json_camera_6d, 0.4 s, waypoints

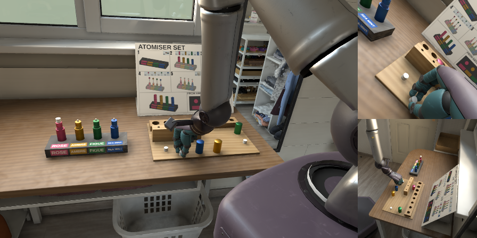R 10 100 775, -9 85 52, -39 -51 76, 8, tips 15 34 125, 24 57 125, 7 56 126, -10 40 66, -21 39 60. Camera 479, 7 -88 -47
{"arm": {"position": [0.010, 0.100, 0.775], "rotation": [-0.915, 0.139, -0.380, -0.395, -0.511, 0.764], "gripper": 0.008, "thumb": [0.015, 0.034, 0.125], "index": [0.024, 0.057, 0.125], "middle": [0.007, 0.056, 0.126], "ring": [-0.010, 0.040, 0.066], "little": [-0.021, 0.039, 0.060]}}

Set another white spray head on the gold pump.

{"arm": {"position": [0.010, 0.100, 0.775], "rotation": [-0.915, 0.139, -0.380, -0.395, -0.510, 0.764], "gripper": 0.000, "thumb": [0.016, 0.040, 0.122], "index": [0.024, 0.057, 0.125], "middle": [0.007, 0.053, 0.124], "ring": [-0.010, 0.040, 0.063], "little": [-0.020, 0.039, 0.057]}}
